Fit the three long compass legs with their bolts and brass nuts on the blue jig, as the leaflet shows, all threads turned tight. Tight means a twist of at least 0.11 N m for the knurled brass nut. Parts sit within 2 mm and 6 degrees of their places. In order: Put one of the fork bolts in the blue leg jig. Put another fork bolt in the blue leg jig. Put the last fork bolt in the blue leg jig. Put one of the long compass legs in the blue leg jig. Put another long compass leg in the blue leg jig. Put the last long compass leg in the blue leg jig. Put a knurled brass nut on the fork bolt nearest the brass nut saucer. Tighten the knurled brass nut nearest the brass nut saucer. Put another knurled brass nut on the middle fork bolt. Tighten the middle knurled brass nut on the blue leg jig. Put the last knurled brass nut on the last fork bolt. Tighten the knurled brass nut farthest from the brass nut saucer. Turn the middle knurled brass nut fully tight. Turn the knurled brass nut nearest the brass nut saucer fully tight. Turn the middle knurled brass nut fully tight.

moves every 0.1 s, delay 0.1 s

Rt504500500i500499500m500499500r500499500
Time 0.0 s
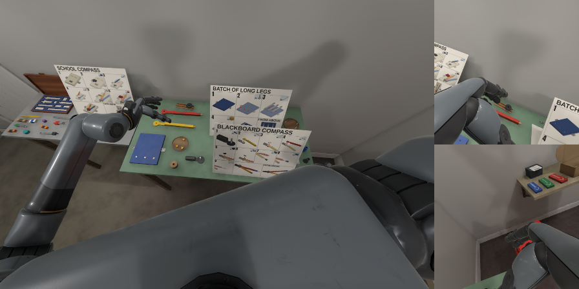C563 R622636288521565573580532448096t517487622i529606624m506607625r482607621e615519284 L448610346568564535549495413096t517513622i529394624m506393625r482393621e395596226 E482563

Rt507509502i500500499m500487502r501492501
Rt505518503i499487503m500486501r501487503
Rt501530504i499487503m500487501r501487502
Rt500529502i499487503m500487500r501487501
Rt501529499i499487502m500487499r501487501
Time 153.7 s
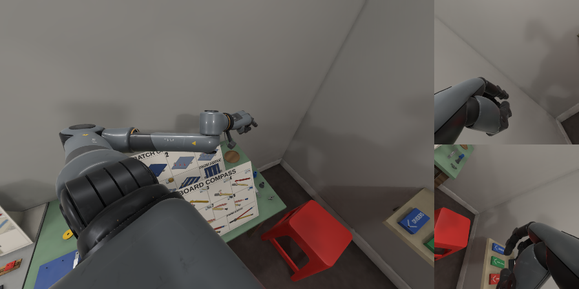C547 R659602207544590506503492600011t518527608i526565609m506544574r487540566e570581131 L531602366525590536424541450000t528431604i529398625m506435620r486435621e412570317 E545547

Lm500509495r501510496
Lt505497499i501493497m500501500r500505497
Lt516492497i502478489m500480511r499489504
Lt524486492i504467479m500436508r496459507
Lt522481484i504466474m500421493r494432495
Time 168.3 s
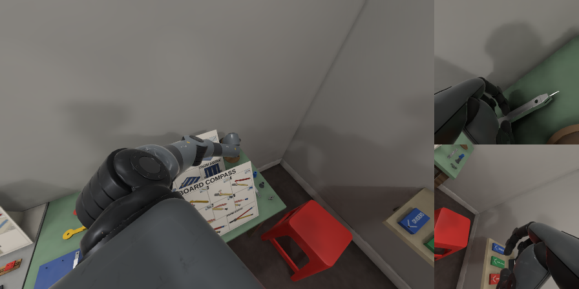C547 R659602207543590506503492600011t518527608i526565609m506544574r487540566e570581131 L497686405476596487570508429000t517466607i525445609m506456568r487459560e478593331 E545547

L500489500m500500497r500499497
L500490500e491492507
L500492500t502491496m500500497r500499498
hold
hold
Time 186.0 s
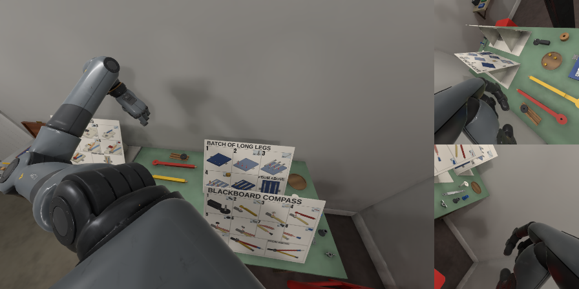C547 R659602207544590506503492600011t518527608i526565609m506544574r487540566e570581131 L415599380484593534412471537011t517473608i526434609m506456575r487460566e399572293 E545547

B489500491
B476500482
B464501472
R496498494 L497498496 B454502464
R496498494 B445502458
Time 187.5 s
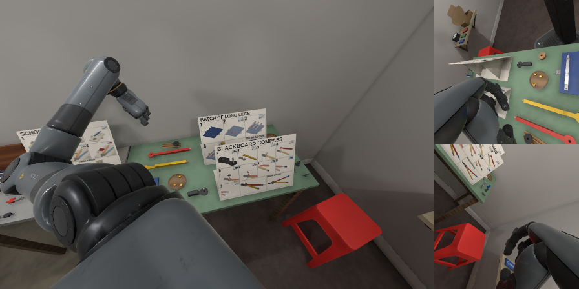C547 R659601207544590506503492600011t518527608i526565609m506544574r487540566e572581133 L415599380484593534412471537011t517473608i526434609m506456575r487460566e400572294 E545547

B506500491
B518500478
L504501503 B528499460
B537498445
R504502500 L505500503 B545497436
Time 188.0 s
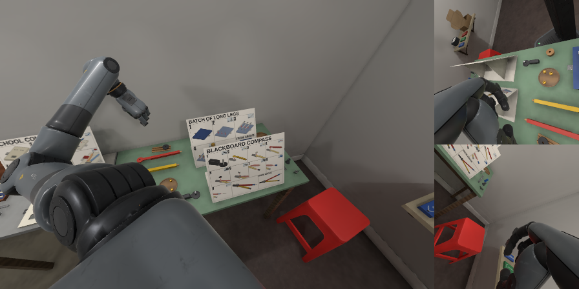C547 R659601207544590506503492600011t518527608i526565609m506544574r487540566e571581132 L415599380484593534412472537011t517473608i526434609m506456575r487460566e400572293 E545547

B550497431
B553497427
B555496425
L501499499 B554496426
B550497431
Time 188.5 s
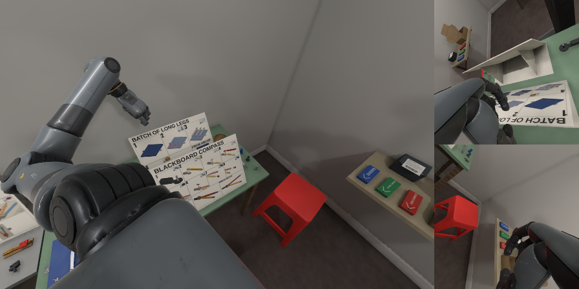C547 R659602207544590506503492600011t518527608i526565609m506544574r487540566e570581131 L415599380484593534412471537011t517473608i526434609m506456575r487460566e395572288 E545547

B544497441
L498499497 B537498451
B528499463
R497498498 B518499478
R497498499 L496499497 B508499491
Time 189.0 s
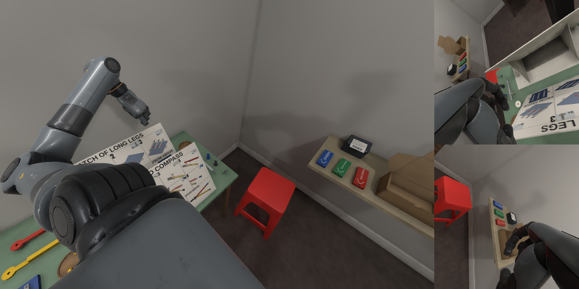C547 R659602207543590506503492600011t518527608i526565609m506544574r487540566e569581131 L415599380483593533412471537011t517473608i526434609m506456575r487460566e398571292 E545547

R497498500 L495499497
hold
L499500499
hold
hold
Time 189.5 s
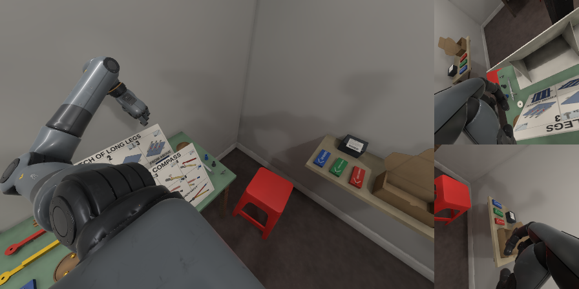C547 R659602208544590506503492600011t518527608i526565609m506544574r487540566e570581132 L415599380484593534412471537011t517473608i526434609m506456575r487460566e399572293 E545547

L507507504500505502500t500501500i500499500e498491503 B500500500
L514515507499511503500e498485507
L522523508498516504500e502488514
L530530509498520505500e506493519
L535534509498524505500
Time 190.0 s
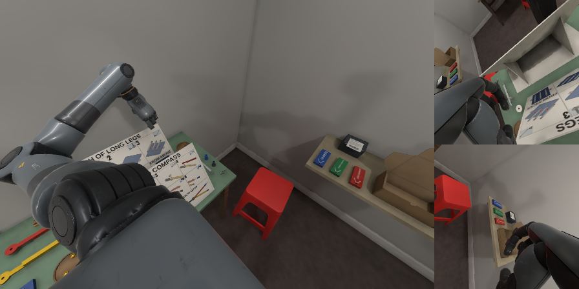C547 R659601208544590506503492600011t518527608i526565609m506544574r487540566e570581132 L422607383486593535421468553013t517474608i526433609m506456575r487460566e399567296 E545547

L537537507498525505500
L537538507498525505500
L537538508498525505500
L536538510498525506500
L535538512498524507500
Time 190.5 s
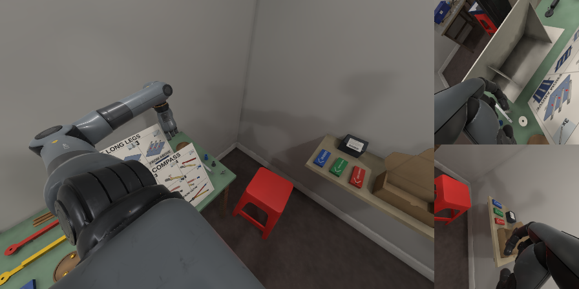C547 R659601207544590506503492600011t518527608i526565609m506544574r487540566e570581131 L444629388493593536462465585013t517474608i526433609m506456575r487460566e409565314 E545547

L536538511498524507500
L537537509498524507500
L540535504497524508500
L543532498495524508500
L544530491493524508500
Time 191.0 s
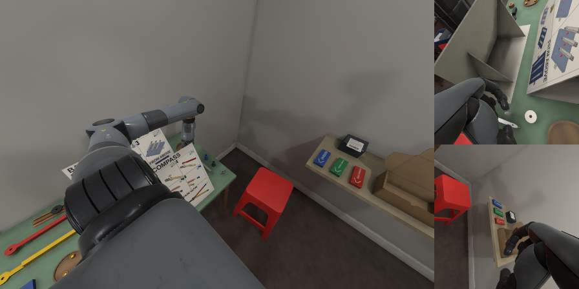C547 R659601207544590506503492600011t518527608i526565609m506544574r487540566e570581131 L465649391495595532509469595013t517474608i526433609m506456575r487460566e427575328 E545547

L541530485492523509500
L535532478490521510500
L529534474489519511500
L519537479491513509500e534514505
L511537486494507506500
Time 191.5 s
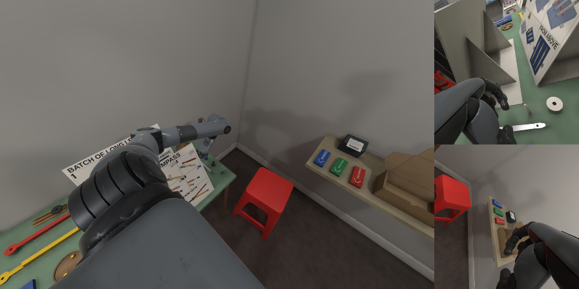C547 R659602207544590506503492600011t518527608i526565609m506544574r487540566e570581131 L482667380487598517546490588013t517474608i526433609m506456575r487460566e447586333 E545547

L504530493497503503500
L501521496
L500511499
hold
hold
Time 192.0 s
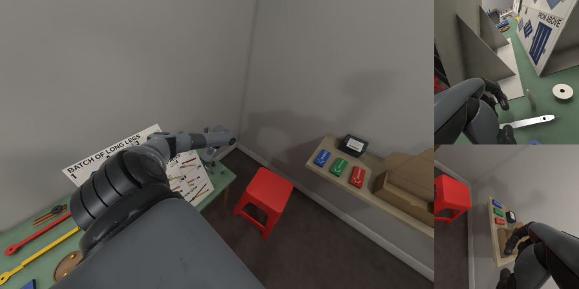C547 R659602207544590506503492600011t518527608i526565609m506544574r487540566e570581131 L483677378485598515549494587013t517474608i526433609m506456575r487460566e454590332 E545547

hold
L500507499500501500500
L500515498
L500518497
L500516497
L500514498
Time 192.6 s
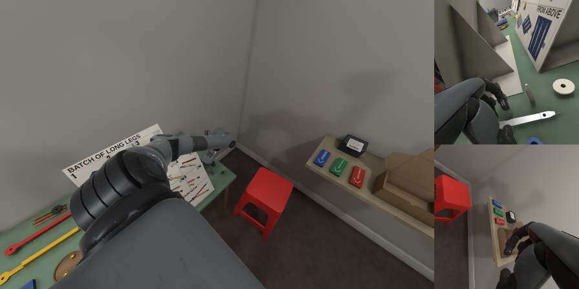C547 R659602207544590506503492600011t518527608i526565609m506544574r487540566e570581131 L484682378485598515550494587013t517474608i526433609m506456575r487460566e457592331 E545547

L500512499
L500510500
L500507500
L500503500
hold
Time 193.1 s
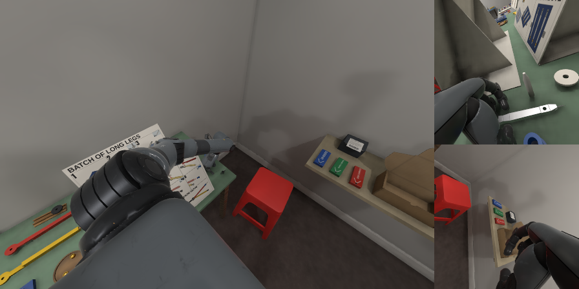C547 R659602207544590506503492600011t518527608i526565609m506544574r487540566e570581131 L484688377485598515550494587013t517474608i526433609m506456575r487460566e461595330 E545547

hold
L500501500t500495500i499505500
hold
hold
L500501500i499505500
Lt500499500
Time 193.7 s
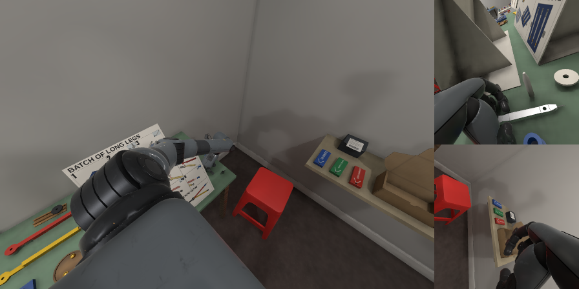C547 R659602207544590506503492600011t518527608i526565609m506544574r487540566e570581131 L484688377485598515550494586006t517469608i525438609m506456575r487460566e461595330 E545547

Lt500499500i499505500
Lt500498500i500505500
Lt500497500i500505500
Lt500501500i500501500
Lt501497498i500502498m500500499
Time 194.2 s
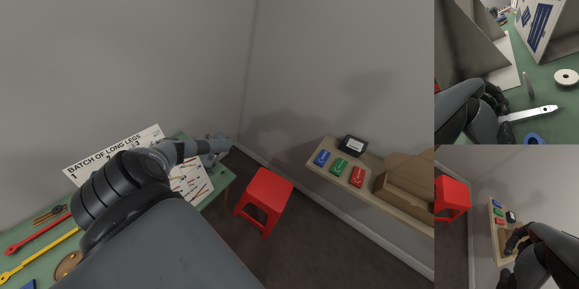C547 R659602208544590506503492600011t518527608i526565609m506544574r487540566e570581132 L484688377485598515550494586001t517468608i525444609m506456575r487460566e461595330 E545547

Lt501494497i500505496m500500497r500500497
Lt501491496i499507495
Lt501494498i500505498m500500497r500500497
L500498500t501497499i500502499m500500497r500500497
L500495500m500500497r500500497
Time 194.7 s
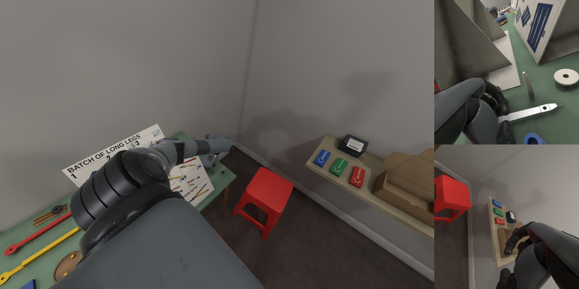C547 R659602207544590506503492600011t518527608i526565609m506544574r487540566e570581131 L484688377485598515550494586000t517467607i525445608m506456571r487460563e461595330 E545547

L499493501m500500497r500500497
L499491500t501496499i500504498m500500497r500500497
L500489500
L500489500t501495499i500505498m500500497r500499498
L500491500t501494498i500506497
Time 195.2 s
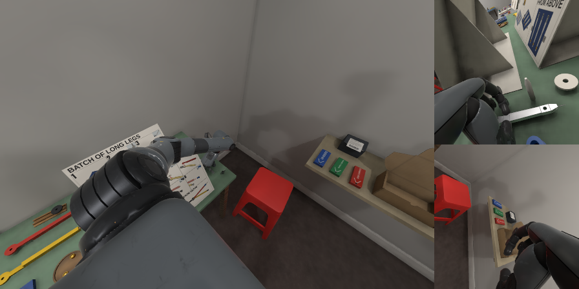C547 R659602207544590506503492600011t518527608i526565609m506544574r487540566e570581131 L484684377485598515550494586000t517467607i525444609m506456567r487460559e458593331 E545547

L500495500t501493497i500507496m500499498r500499499
Li499508496r500499499
L500499500t501492496i499508495m500499499r500499499
Lt501491496i499509495r500499499
hold
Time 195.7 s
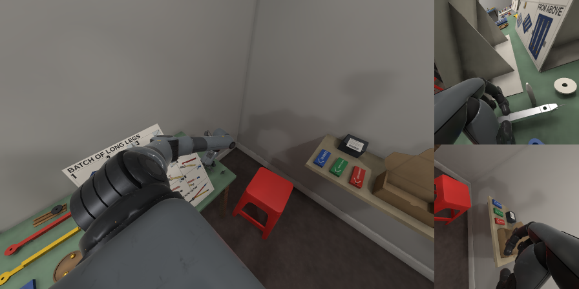C547 R659602207544590506503492600011t518527608i526565609m506544574r487540566e570581131 L484681377485598515550494586000t517467607i525445609m506455564r486458557e456592331 E545547

L500494500t502491496
L500484500
L500475500
L500469500
L503465500501500499500e484481507
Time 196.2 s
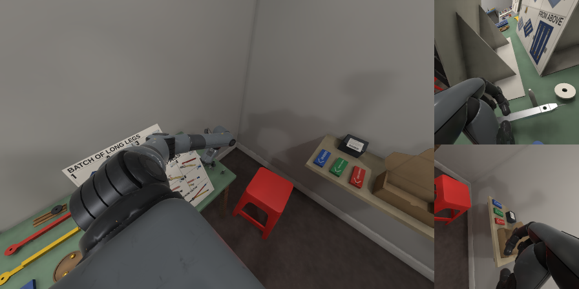C547 R659602207543590506503492600011t518527608i526565609m506544574r487540566e570581131 L484675377485598515550494586000t516467607i525445609m506455564r486457556e452590332 E545547

L509463501502500497500e485476509
L520465502504498493500e489479508
L534469501506496489500
L544474497507494486500
L548481492506492485500
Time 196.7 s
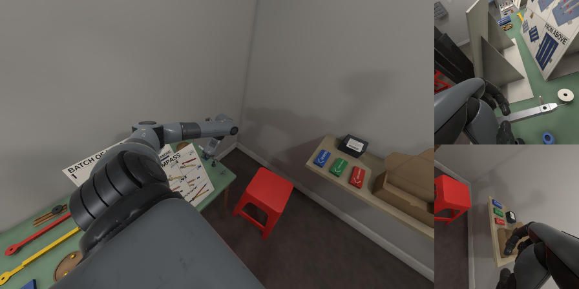C547 R659602207544590506503492600011t518527608i526565609m506544574r487540566e570581131 L495656378497597523545481587000t516467607i525445609m506455564r486457556e445580335 E545547

L548488485505491485500
L547493478503490486500
L545495473500489487500
L544497469498488488500
L542497467497489489500
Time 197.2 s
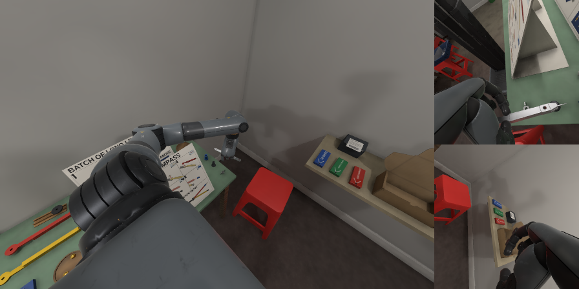C547 R659602207544590506503492600011t518527608i526565609m506544574r487540566e570581131 L521650368516594530521467592000t516467607i525445609m506455564r486457556e446585333 E545547

L541497465496489490500
L539496463495489491500
L538494462494489491500
L538492463494489492500
L538491463493488492500
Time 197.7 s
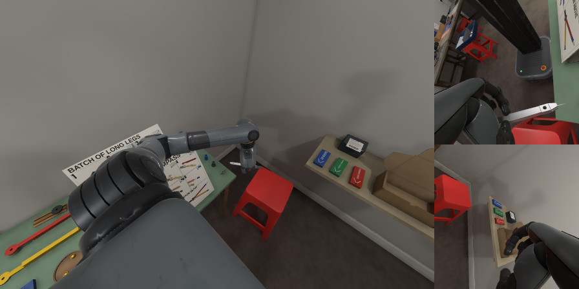C547 R659602207544590506503492600011t518527608i526565609m506544574r487540566e570581131 L541648350525593527498473596000t516467607i525445609m506455564r486457556e450592330 E545547

L538489462493488492500
L537488463492488493500
L537487463491488493500
L537486463491488494500
L535486465492489495500
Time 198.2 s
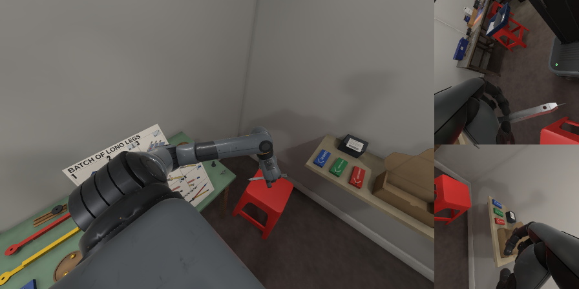C547 R659602207544590506503492600011t518527608i526565609m506544574r487540566e570581131 L562642330532593520473488596000t517467607i525445609m506455564r486457556e457600325 E545547

L532487469493491496500
L525490474494494497500
L518493481496496498500
L510495489497497499500
L504498496
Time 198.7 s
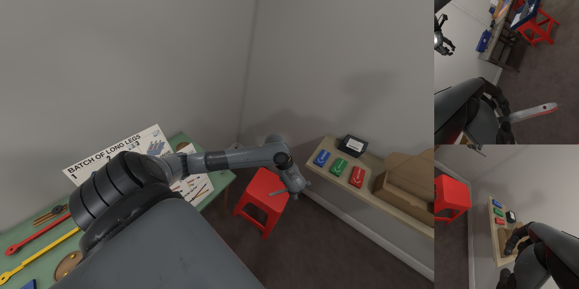C547 R659602207543590506503492600011t518527608i526565609m506544574r487540566e570581131 L577636314534593514459502591000t517467607i525445609m506455564r486457556e467604322 E545547

hold
L499500500
hold
B499500502
B495500508
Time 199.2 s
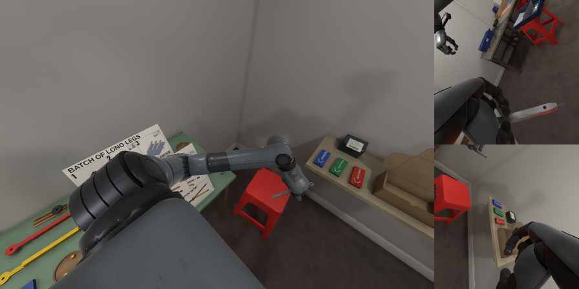C547 R659602207543590506503492600011t518527608i526565609m506544574r487540566e570581131 L578636313535593513458503591000t517467607i525445609m506455564r486457556e467605321 E545547

B488500518
B482500529
R497498500 L497498499 B476499538
L497498500 B471499546
B466498553
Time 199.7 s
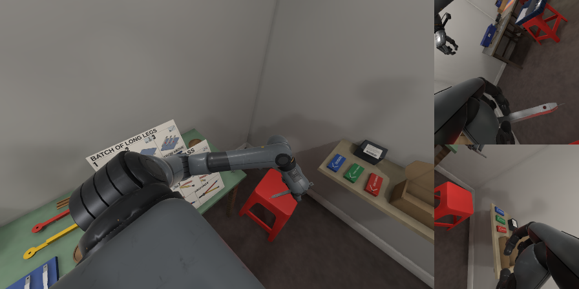C547 R659602208543590506503492600011t518527608i526565609m506544574r487540566e570581131 L578636313534593513458503591000t517467607i525445609m506455564r486457556e467605321 E545547

B462498559
B457497566
R499499499 L498499499 B454497570
B451497575
R499499500 Lt503491496i499509494 B449496578
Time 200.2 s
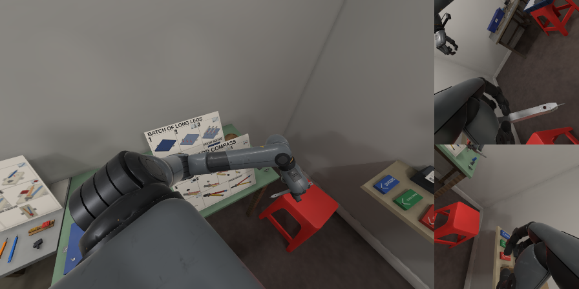C547 R659602208543590506503492600011t518527608i526565609m506544574r487540566e570581131 L578636313535593513458503591000t517467607i525445609m506455564r486457556e467605321 E545547

B448496581
B447496581
B447496580
B447496580
B449496578
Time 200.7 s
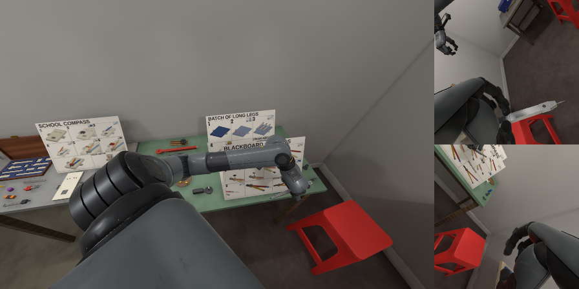C547 R659602208544590506503492600011t518527608i526565609m506544574r487540566e570581131 L578636313535593513458503591000t517467607i525445609m506455564r486457556e467605321 E545547

B451496574
B455496570
B458497563
R501501499 B462497556
B466498549
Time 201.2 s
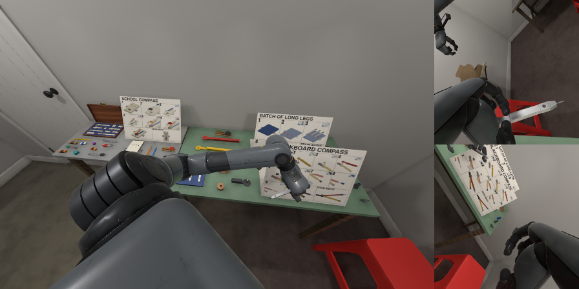C547 R659602208544590506503492600011t518527608i526565609m506544574r487540566e570581131 L578636313535593513458503591000t517467607i525445609m506455564r486457556e467605321 E545547

B472498542
L502500500 B477499533
R502501500 B483499526
B489499517
R501501499 L502500500 B495499509
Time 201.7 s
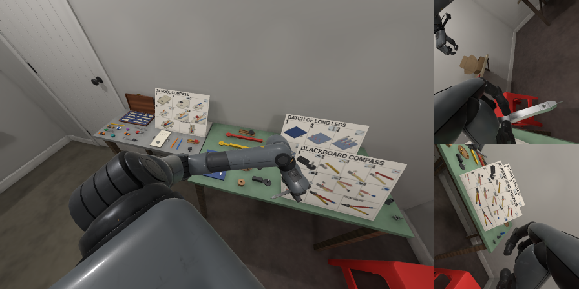C547 R659602208544590506503492600011t518527608i526565609m506544574r487540566e570581132 L578636313535593513458503591000t517467607i525445609m506455564r486457556e469605322 E545547

B500499507
B504499514
B508499526
R501500503 L499501502 B511500538
B514500547
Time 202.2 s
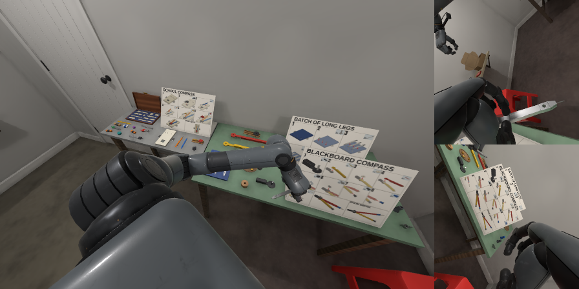C547 R659602208544590506503492600011t518527608i526565609m506544574r487540566e568581131 L578636313535593513458503591000t517467607i525445609m506455564r486457556e468605322 E545547

B517500555
B520500562
R500500501 B522501571
L499500501 B523501578
B525502583
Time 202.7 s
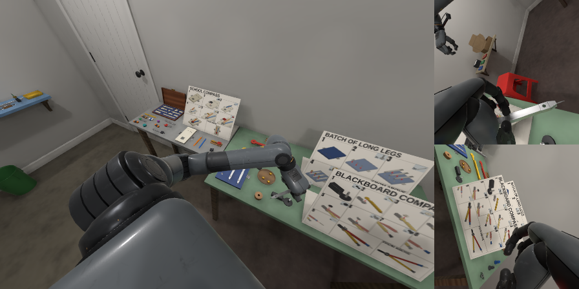C547 R659602208543590506503492600011t518527608i526565609m506544574r487540566e566581129 L578636313535593513458503591000t517467607i525445609m506455564r486457556e469605321 E545547

R499499502 B526502586
B527502589
B527502589
B527503588
B526503586
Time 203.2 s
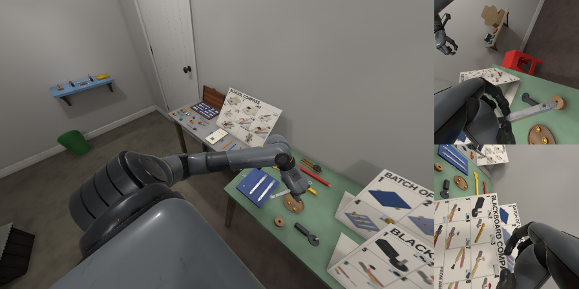C547 R659602208543590506503492600011t518527608i526565609m506544574r487540566e570581132 L578636314535593513458503591000t517467607i525445609m506455564r486457556e467605321 E545547

L499499500 B525503581
B524502574
B522502567
B520502560
R499500498 B517502552
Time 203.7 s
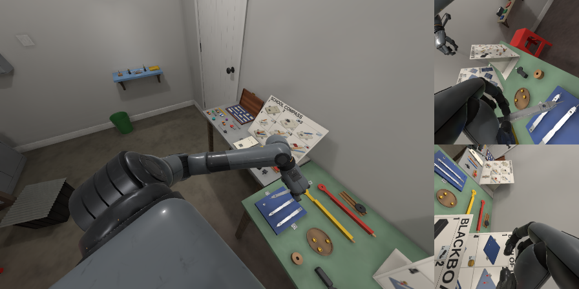C547 R659602208543590506503492600011t518527608i526565609m506544574r487540566e567581129 L578636313535593513458503591000t517467607i525445609m506455564r486457556e468605321 E545547

L500499499 B514501541
B511501531
R499499497 B507501521
L500499498 B504501511
R499500497
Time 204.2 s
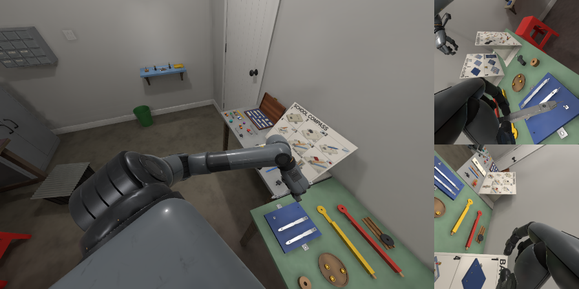C547 R659602208543590505503492600011t518527608i526565609m506544574r487540566e570581131 L578636313535593513458503591000t517467607i525445609m506455564r486457556e467605321 E545547

L500499498
hold
hold
hold
B500500500
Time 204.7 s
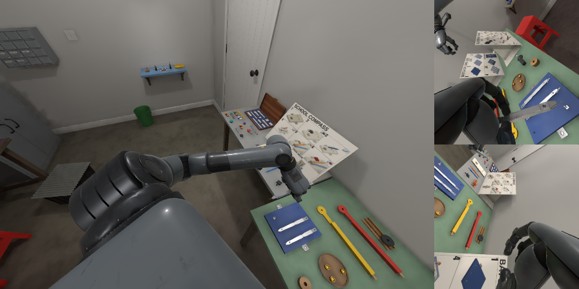C547 R659602207544590506503492600011t518527608i526565609m506544574r487540566e570581131 L578636313535593513458503591000t517467607i525445609m506455564r486457556e467605321 E545547

R500505500e500505500 L500505500e500505500
R500513499e500513500 L500513500e500513500
R500520500e500520500 L500520499e500520500
R500522500e500522500 L500522500e500522500
R500520500e500521500 L500519500e500521500
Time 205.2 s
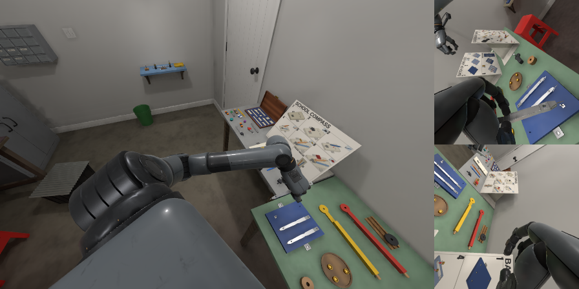C547 R659603208543590506503492600011t518527608i526565609m506544574r487540566e570580131 L578636313535593513458503591000t517467607i525445609m506455564r486457556e468604321 E545547

R500513500e500515500 L499513500e500515501
R499505500 Le500507501
hold
L500499500
hold
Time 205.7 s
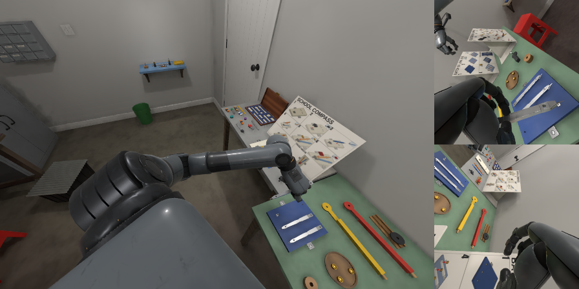C547 R659602207544590506503492600011t518527608i526565609m506544574r487540566e570581131 L578636313535593513458503591000t517467607i525445609m506455564r486457556e467605321 E545547

hold
E496500
R500500500 E480504
E452510
E418517
E388524
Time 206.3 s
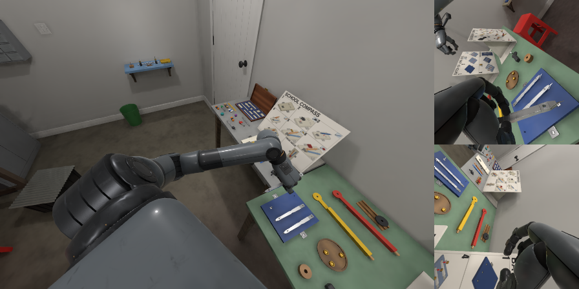C548 R660601226543590511492492599011t518527608i526565609m506544574r487540566e580580140 L568635321533593517448503585000t517467607i525445609m506455564r486457556e457604317 E539548

E365528
E353531
E352531
E364529
E387524
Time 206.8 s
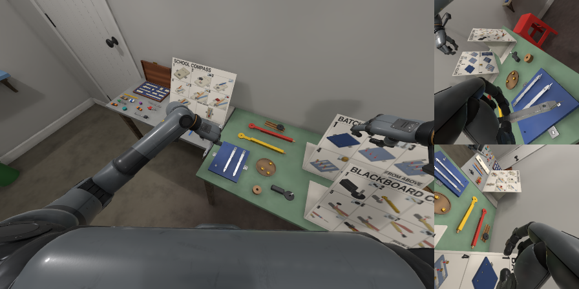C557 R622598335525590536428492569011t518527608i526565609m506544574r487540566e620577217 L490632345513593534404503529000t517467607i525445609m506455564r486457556e410601267 E497557

E419517
hold
hold
hold
hold
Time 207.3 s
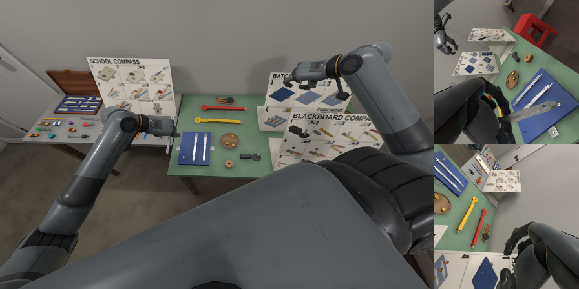C561 R579597371511590543408492539011t518527608i526565609m506544574r487540566e618576261 L452631335501593537400503494000t517467607i525445609m506455564r486457556e404600235 E476561

hold
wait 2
L503508503495499499500
L506517506489498498500
L509525510484498497500
L511530511480497496500
